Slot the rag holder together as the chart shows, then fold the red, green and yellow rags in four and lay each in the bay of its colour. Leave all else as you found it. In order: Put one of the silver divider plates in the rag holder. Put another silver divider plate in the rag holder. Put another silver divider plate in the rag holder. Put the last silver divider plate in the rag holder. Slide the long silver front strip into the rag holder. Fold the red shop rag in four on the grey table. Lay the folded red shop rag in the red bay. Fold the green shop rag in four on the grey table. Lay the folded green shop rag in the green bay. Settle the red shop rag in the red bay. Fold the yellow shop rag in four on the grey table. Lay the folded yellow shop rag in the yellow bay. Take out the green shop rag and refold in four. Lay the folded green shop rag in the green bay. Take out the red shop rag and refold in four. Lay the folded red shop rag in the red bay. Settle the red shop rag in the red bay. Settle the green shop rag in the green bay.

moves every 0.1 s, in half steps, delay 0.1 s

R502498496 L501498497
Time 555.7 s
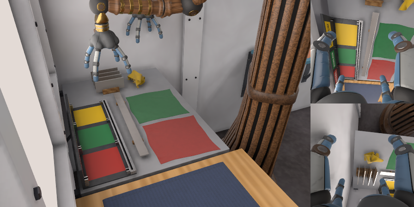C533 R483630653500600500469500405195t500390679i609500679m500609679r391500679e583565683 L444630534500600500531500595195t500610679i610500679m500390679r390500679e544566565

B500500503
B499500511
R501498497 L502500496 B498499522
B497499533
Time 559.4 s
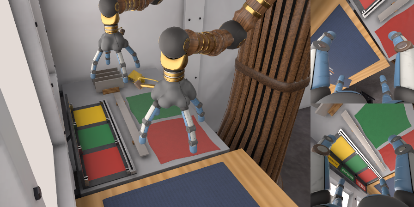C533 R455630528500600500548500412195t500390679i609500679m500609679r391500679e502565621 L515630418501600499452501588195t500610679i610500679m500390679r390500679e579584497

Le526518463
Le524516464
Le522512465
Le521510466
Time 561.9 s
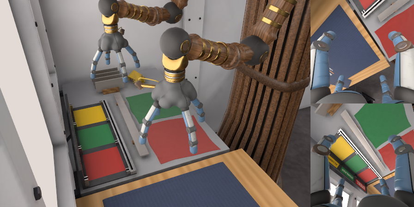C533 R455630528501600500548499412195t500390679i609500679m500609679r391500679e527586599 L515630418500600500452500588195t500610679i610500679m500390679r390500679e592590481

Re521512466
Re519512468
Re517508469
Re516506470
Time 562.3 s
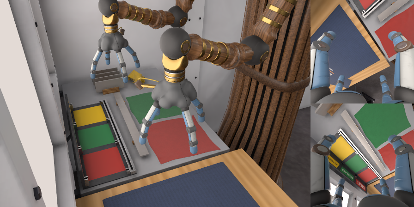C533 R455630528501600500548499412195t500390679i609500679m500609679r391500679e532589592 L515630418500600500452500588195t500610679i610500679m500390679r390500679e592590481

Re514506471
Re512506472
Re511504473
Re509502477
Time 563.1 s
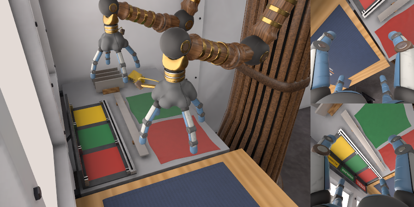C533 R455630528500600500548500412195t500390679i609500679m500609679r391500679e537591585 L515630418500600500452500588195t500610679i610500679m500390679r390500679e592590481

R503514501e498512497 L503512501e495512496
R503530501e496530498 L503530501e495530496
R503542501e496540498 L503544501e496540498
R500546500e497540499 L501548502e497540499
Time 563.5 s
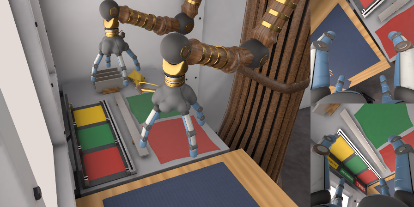C533 R455636528500600500548500412195t500390679i609500679m500609679r391500679e537597585 L515636418500600500452500588195t500610679i610500679m500390679r390500679e593596481

R503546501e497540499 L501546502e497538499
R503538501e494538499 L503536501e494538499
R503522501e492534498 L503520501e490534500
R503504501
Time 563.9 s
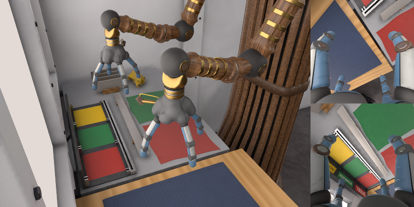C533 R455645528500600500548500412195t500390679i609500679m500609679r391500679e537605584 L515644418500600500452500588195t500610679i610500679m500390679r390500679e592605481

hold
hold
hold
hold
R496500512499500503500t500505500i495500500m500495500r505500500 L506500491t500495500i495500500m500505500r505500500
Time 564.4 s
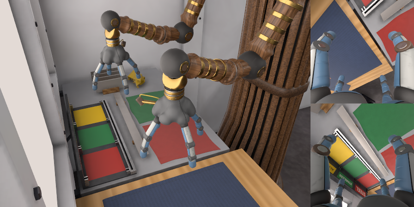C533 R455644528500600500548500412195t500390679i609500679m500609679r391500679e537606584 L515644418500600500452500588195t500610679i610500679m500390679r390500679e592605481

R489498527497500507500t500511500i490500500m500490500r510500500 L508500480t500489500i489500500m500511500r511500500
R479498548495500511500t500511500i489500500m500489500r511500500 L516498463t500489500i488500500m500512500r512500500
R470498569496500515500t500509500i489500500m500489500r511500500 L523498448t500491500i489500500m500511500r511500500
R459500586494502519500t500506500i489500500m500489500r511500500 L529498432t500494500i489500500m500511500r511500500
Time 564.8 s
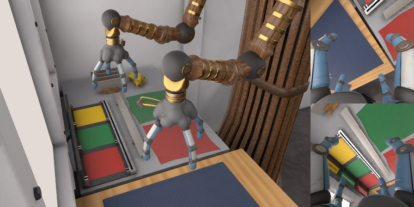C533 R451644536495600498548501412177t500402679i599500679m500599679r401500679e542608588 L517644412500600500452500588177t500599679i598500679m500402679r402500679e591604479

R456500595493502522500t500505500i489500500m500489500r511500500 L529500422t500495500i489500500m500511500r511500500
R458504601495508518500t500505500i489500500m500489500r511500500 L528500428t500494500i489500500m500511500r511500500
R461506602496514512500t500507500i489500500m500489500r511500500 L524498440t500493500i489500500m500511500r511500500
R463512602497520507500t500508500i489500500m500489500r511500500 L517498457t500492500i489500500m500511500r511500500
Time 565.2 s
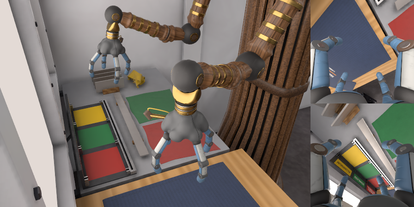C533 R441645556482598493544502410157t500409679i585500679m500585679r415500679e548610592 L523645396500600501452500588156t500591679i585500679m500415679r415500679e587602472

R466516603498526501500t500508500i489500500m500489500r511500500 L512498475t500492500i489500500m500511500r511500500
R471520602499532496500t500508500i489500500m500489500r511500500 L508500490t500491500i488500500m500512500r512500500
R474520600500536493500t500509500i489500500m500488500r511500500 Lt500491500i488500500m500512500r512500500
R478520600499536491500t500509500i488500500m500488500r512500500 Lt500491500i488500500m500512500r512500500
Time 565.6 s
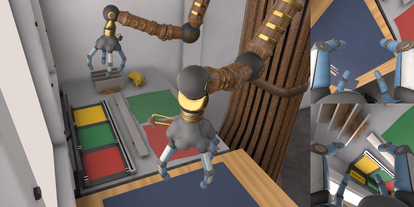C533 R433649579482598495524500403134t500419679i572500679m500572679r428500679e545609596 L525645391500600500452500588132t500580679i572500679m500428679r428500679e587602471

R479520597499536491500t500509500i488500500m500488500r512500500 Lt500491500i488500500m500512500r512500500
R476520596500536490500t500509500i488500500m500488500r512500500 Lt500491500i488500500m500512500r512500500
R476520596500536490500t500511500i487500500m500488500r512500500 L502498499t500489500i488500500m500512500r512500500
R477520598500536490500t500512500i487500500m500487500r513500500 Lt500488500i487500500m500513500r513500500
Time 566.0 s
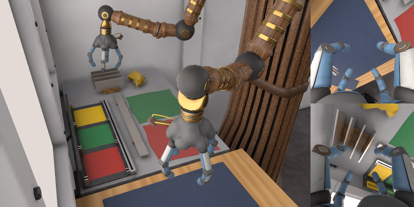C533 R427655600489599498497498400108t500431679i558500679m500558679r442500679e537605601 L525644391500600500452500588107t500569679i557500679m500443679r443500679e587602471

R479522597500536490500t500512500i487500500m500487500r513500500 Lt500488500i487500500m500513500r513500500
R478520595502534492500t500513500i487500500m500487500r513500500 Lt500487500i487500500m500513500r513500500
R478520592500534493500t500513500i487500500m500487500r513500500 Lt500487500i487500500m500513500r513500500
R485528573500528493500t500513499i487500499m500487499r513500499e459474533 Lt500487500i487500500m500513500r513500500
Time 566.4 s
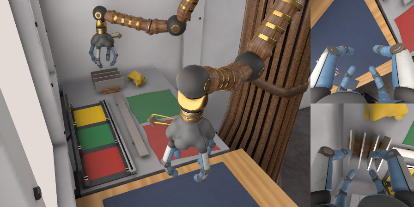C533 R422660622496600500470499405077t500446679i543500679m500543679r457500679e526600607 L525644391500600500452500588076t500553679i542500679m500458679r458500679e587602471

R491538550502518496500t500513499i486500499m500487499r513500499 Lt500487500i487500500m500513500r513500500
R496538527502510499500t500513500i487500500m500487500r513500500 Lt500487499i487500499m500513499r513500499
R500528507t500512500i495500500m500495500r507500500 Lt500487499i493500499m500507499r507500499
R503514501t500512500i495500500m500495500r505500500 Lt500487499i495500499m500505499r505500499
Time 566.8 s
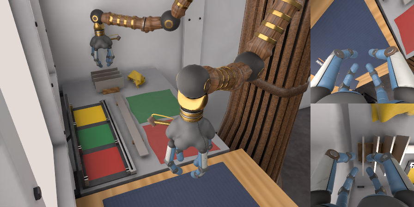C533 R420668632500600500458500409046t500463679i528500679m500528679r472500679e522597611 L525644392500600500452500588044t500537679i527500679m500473679r473500679e587602471

Rt500509500i498500499m500498499 Lt500492500i499500500m500501500r501500500
Rt500505497i488500495m500488495r512500495 Lt500496498i489500496m500511496r511500496
Rt500501500i498500500m500498500r502500500 Lt500499500i499500500m500501500r501500500
Rt500502499i498500499m500498499r503500499 Lt500499500i498500499m500502499r502500499
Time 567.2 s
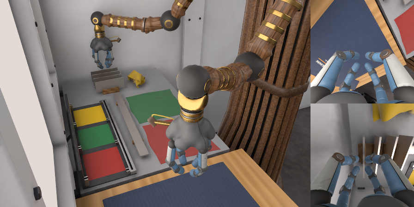C533 R420670632500600500458500409028t500473677i521500677m500521677r479500677e522598610 L525644391500600500452500588028t500526677i521500677m500479677r479500677e587602471

Rt500510496i490500494m500490494r511500494 Lt500491496i490500494m500510494r510500494
R505496497t500500501i502500501m500502501r498500501 L504500499t500500501i502500501m500498501r498500501
R505494497t500498501i501500501m500502501r499500501 L506500498t500500501i500500501m500500501r500500501
Rt500503499i494500498m500494498r506500498 Lt500496499i494500498m500506498r506500498
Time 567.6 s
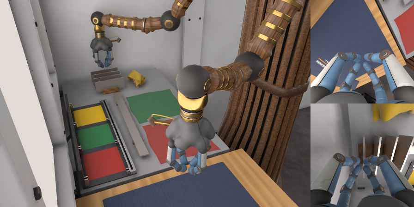C533 R420670631500600500458500409021t500477677i518500676m500518675r483500676e523598610 L525644391500600500452500588021t500523677i518500676m500482676r482500676e587602471

Rt500500501i504500502m500504502r495500502 L504498499t500501500i502500501m500498501r498500501
Rt500502499i499500499m500498499r501500499 Lt500501501i505500502m500495502r495500502
Rt500498503i508500504m500508504r492500504
R502502496r495500502 Li505500502
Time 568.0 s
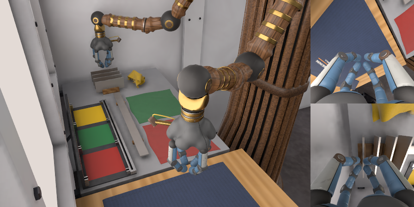C533 R420669631500600500458500409022t500477677i519500676m500519676r481500677e523598610 L525644391500600500452500588025t500524678i520500677m500479677r479500677e587602471

R500512493m500504502
R497522492
R498532494
R501534497
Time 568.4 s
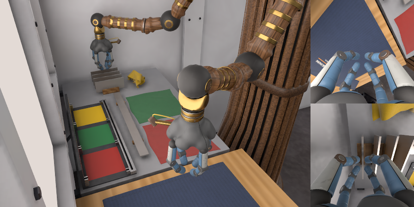C533 R419673630500600500458500409027t500477679i523500679m500523679r476500679e522597610 L525644391500600500452500588028t500524679i523500679m500477678r477500678e587602471

R502528499
R503516501
hold
R504498499
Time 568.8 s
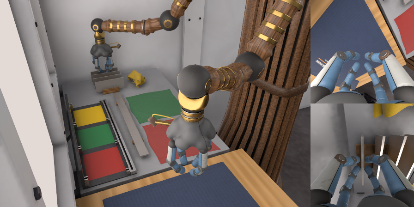C533 R419679630500600500458500409027t500477679i523500679m500523679r476500679e521597610 L525644391500600500452500588028t500524679i523500679m500477678r477500678e587602471

Rt500504499i497500500m500498500r503500500
Rt500506499i495500500m500496500r505500500
R502498499t500506500i495500500m500496500r505500500
Rt500504500i494500500m500495500r505500500
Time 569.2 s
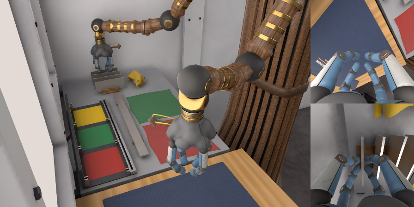C533 R419679630500600500458500409021t500481679i520500679m500521679r479500679e521597610 L525644391500600500452500588028t500524679i523500679m500477678r477500678e587602471

Rt500504500i494500500m500495500r505500500
Rt500505500i494500500m500495500r505500500
Rt500500499i499500499m500495500r506500500
Rt500501499i497500498m500498499r502500499
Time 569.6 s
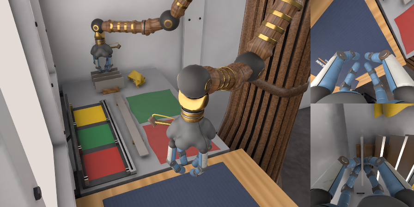C533 R419679630500600500458500409013t500485680i516501680m500517680r484500680e521597610 L525644391500600500452500588028t500524679i523500679m500477678r477500678e587602471

Rt500508495i486499492m500488493r511500493
Rt500516491i476499486m499479486r521501486
Rt500521488i470499480m499472481r528501481
Ri472497481m498474483r525502483
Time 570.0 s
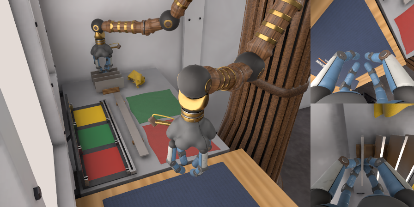C533 R419680630500600500458500409007t500487678i513502678m501514677r488498677e521597610 L525644391500600500452500588028t500524679i523500679m500477678r477500678e587602471

Rt500518489r524503484
Ri472496481
Ri472495481m497475483
hold
R503494498
R503482498
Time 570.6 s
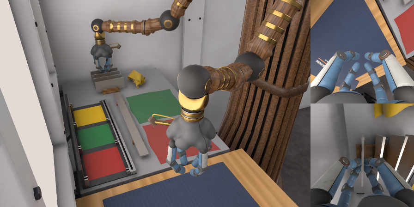C533 R419679630500600500458500409006t500488678i513502678m502513677r489498677e521597610 L525644391500600500452500588028t500524679i523500679m500477678r477500678e587602471

R503468501i472494481r523504484
R503442501
R504418495
R500410476
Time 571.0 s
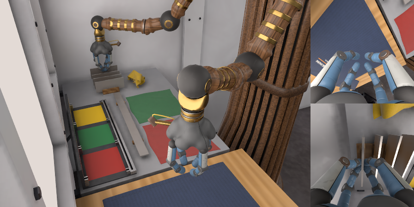C533 R419670630499600500458500409006t500488678i513502678m501513677r489498677e523598610 L525644391500600500452500588028t500524679i523500679m500477678r477500678e587602471

R496418452i473493481r523505484
R490448422
R488478401
R487494393t501518488i473492481m496475482r523506484
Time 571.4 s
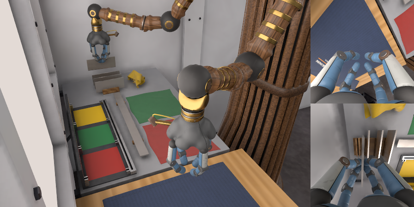C533 R417657617499600500458500409006t500488678i513502678m502513677r489498677e521598605 L525644391500600500452500588028t500524679i523500679m500477678r477500678e587602471

R487496393
R489498391
R490498393
R488498394t501518488i473491481m496475483r523507484
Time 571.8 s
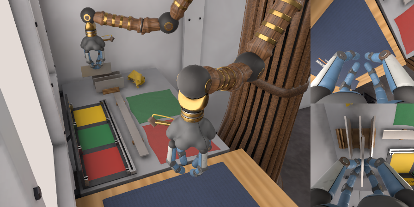C533 R414657594500600501458501409006t500488678i513502678m501513677r489498677e518597597 L525644391500600500452500588028t500524679i523500679m500477678r477500678e587602471

R488498394
R487498393
R487500395t501518488i473490481r523508484
R488508409
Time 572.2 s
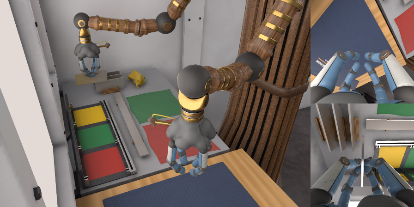C533 R411657571500600501458501409006t500488678i513502678m501513677r489499677e513594589 L525644391500600500452500588028t500524679i523500679m500477678r477500678e587602471

R488520426
R489532445t501518488i472489481m495475483
R489540459t501518488
R492534474t501518488r523509484
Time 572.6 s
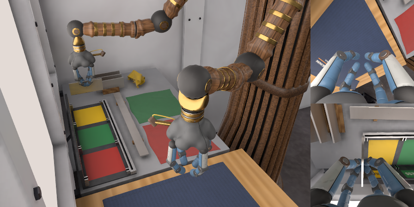C533 R408664555500600501458501409006t500488678i513502678m501513677r489499677e508590583 L525644391500600500452500588028t500524679i523500679m500477678r477500678e587602471

R494524485t501518488i472488481
R498510494t501518488
Rt501518488
Rt502518488m494475483
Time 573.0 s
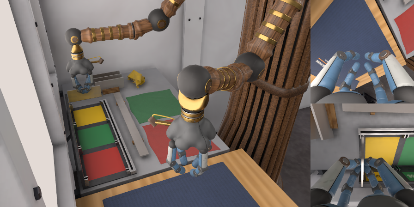C533 R407669552500600500458500409006t500488678i513502678m501513677r489499677e507588582 L525644391500600500452500588028t500524679i523500679m500477678r477500678e587602471

Rt502518488
Rt502518488i472487480r522510484
Rt502518488
R501500502498498501500t502518488
R501506502498496504500t502518488
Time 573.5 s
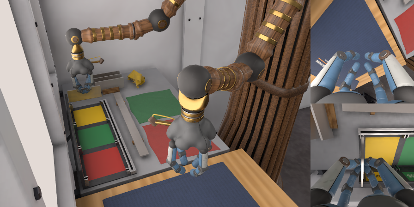C533 R407669552500600500458500409006t500487678i513502678m501513677r488499677e507589582 L525644391500600500452500588028t500524679i523500679m500477678r477500678e587602471

R501514502t502518488i472486480r522511485
R501518502498498501500t502518488
R500522500t502518488
R503524501t502518488
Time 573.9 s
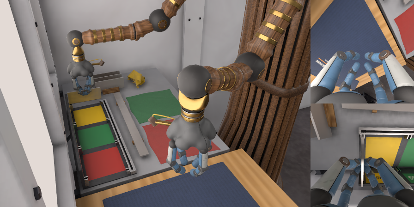C533 R406673552498600499460498408006t500487678i513501678m501513677r488499677e507589582 L525644391500600500452500588028t500524679i523500679m500477678r477500678e587602471

R504522499t502518488i472485480
R503518501t502518488m493475483
R502516499502500499500t502519488r522512485
R500512500502500496500t502519488
